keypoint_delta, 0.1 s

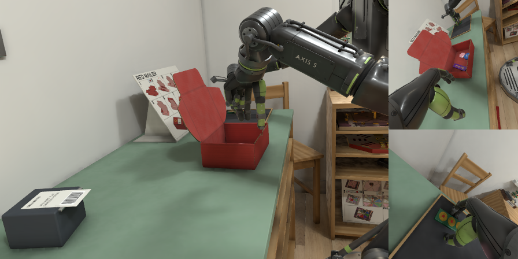R 180 332 1591, 0 100 1, 26 -1 97, 50, tips 14 13 124, 23 78 125, 6 79 125, -10 40 66, -21 39 60. L 118 179 741, 2 100 0, 25 0 -97, 77, tips 14 -1 124, 24 -93 126, 7 -93 125, -10 -41 66, -21 -39 60. Base. Camera 1132, -2 25 97, 100 10 0

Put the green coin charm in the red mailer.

R501502500505500520495499484t500504500i500495500m500496500l500500500 L500500500499500505501500496t501501500i500500500r500500499l500500500 B500500500
